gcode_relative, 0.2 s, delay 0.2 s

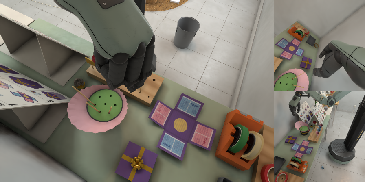R 788 121 1130, 13 -10 -99, 57 82 0, 31, tips 19 22 149, 19 91 150, 8 53 90, -13 48 79. Camera 944 165 1369, -46 -2 -89, -11 99 4

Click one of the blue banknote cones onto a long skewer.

G91 G1 X-36.9 Y24.4 Z-18.3 A-0.6 B-0.5 C-3.6 S31.2
